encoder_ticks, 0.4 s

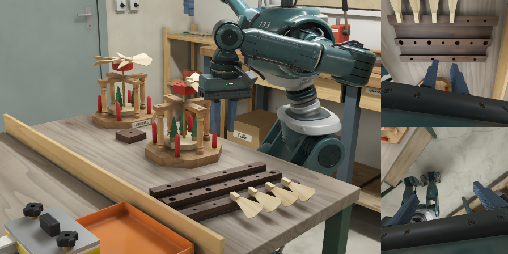R joints 160 66 -119 110 -52 115 -134, 304 -325 360, 0 0 -100, 0 -100 0, 110. L joints 109 90 -95 96 -87 103 104, 364 522 169, 1 -3 -100, 99 14 0, 25. Torso joints 364. Base. Camera 607 1489 500, -16 -93 -32, -99 17 1
3869,2800,699,3300,1461,3358,521,110,3289,3070,965,3136,1060,3222,3237,25,364,0,0,2048

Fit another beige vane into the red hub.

3869,2800,698,3300,1460,3358,520,110,3202,3096,923,2995,1034,3091,3201,25,364,0,0,2048
